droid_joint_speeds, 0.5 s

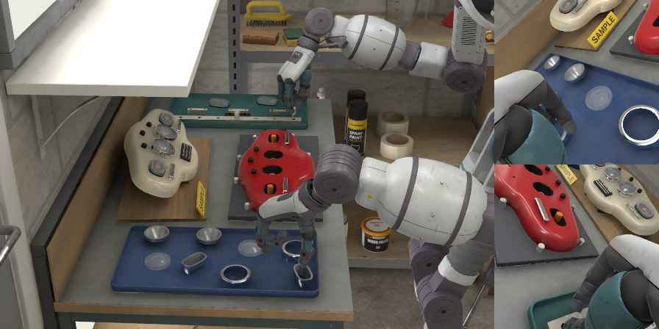R joints -2 24 19 120 56 -83 -45, 439 -363 59, 0 0 -100, 71 71 0, 0, tips 22 44 153, 25 72 155, 9 54 83. L joints -7 36 13 122 50 -67 -17, 457 386 68, -1 0 -100, -90 43 1, 41, tips 22 -16 153, 21 -100 155, 8 -54 93. Torso joints 539. Base. Camera 451 1592 925, 6 -88 -48, -100 -6 -1

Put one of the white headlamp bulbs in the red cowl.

[0.01, 0.02, 0.01, 0.03, 0.01, -0.03, 0.03, 1.00, 0.000, 0.000, 0.000, 0.000, 0.000, 0.000, 0.000, 0.002, -0.008, 0.00, 0.00, 0.00, 0.00, 0.00, 0.00, 0.00, 0.65, 0.000, 0.000, 0.000, 0.000, 0.000, 0.000, 0.000, 0.000, 0.000, 0.000, 0.000, 0.000, 0.000]
